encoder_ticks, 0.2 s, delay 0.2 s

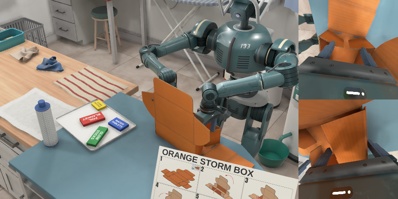R joints 80 31 -79 93 -93 84 -111, 490 -78 82, 4 22 -97, -15 -96 -23, 110. L joints 107 24 -114 84 -73 75 -44, 520 111 101, 3 0 -100, 99 -14 3, 80. Torso joints 476. Base. Camera 1574 720 1086, -63 -55 -55, -64 77 -4
2961,2403,1152,3105,986,3009,788,110,3268,2322,756,2999,1215,2901,1552,80,476,0,0,2048

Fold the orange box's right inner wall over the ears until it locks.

2953,2445,1200,3123,1028,2975,758,110,3244,2315,748,2978,1219,2900,1535,81,475,0,0,2048
